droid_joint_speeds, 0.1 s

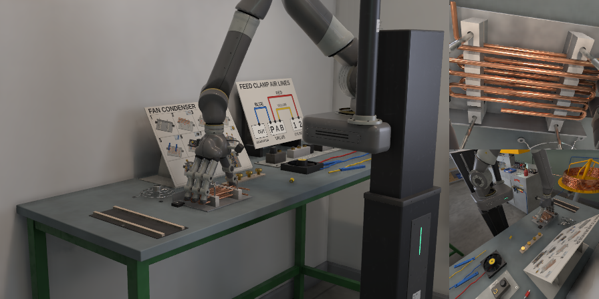R joints -53 36 -3 122 -3 26 -60, 344 340 39, 0 -1 -100, -19 98 -1, 152, tips 0 -95 174, 30 94 177, 0 93 177, -30 93 177. Torso joints 850. Base. Camera -866 1416 466, 72 -67 -18, -68 -73 0

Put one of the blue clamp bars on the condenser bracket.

[-0.01, -0.10, -0.01, 0.02, -0.04, 0.09, -0.01, 0.00, 0.000, 0.000, 0.000, 0.000, 0.000, 0.000, 0.000, 0.000, 0.000, 0.000, 0.000, 0.000, 0.001, 0.000, 0.000, 0.00]
